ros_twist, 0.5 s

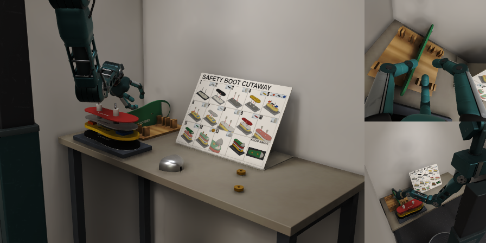R 502 428 202, 73 15 -66, 19 -98 -1, 37, tips 0 -27 152, 23 13 153, -23 13 153. Base. Camera -418 -1321 662, 53 80 -27, 84 -55 0

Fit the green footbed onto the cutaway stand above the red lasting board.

twist: {linear: {x: 0.020, y: 0.011, z: -0.020}, angular: {x: 0.01, y: -0.08, z: 0.03}}
gripper: {position: 0.037}
thumb: {thumb_x: 0.000, thumb_y: 0.000, thumb_z: 0.000}
index: {index_x: 0.000, index_y: 0.000, index_z: 0.000}
middle: {middle_x: 0.000, middle_y: 0.000, middle_z: 0.000}
cmd_vel: {linear: {x: 0.000, y: 0.000}, angular: {z: 0.000}}
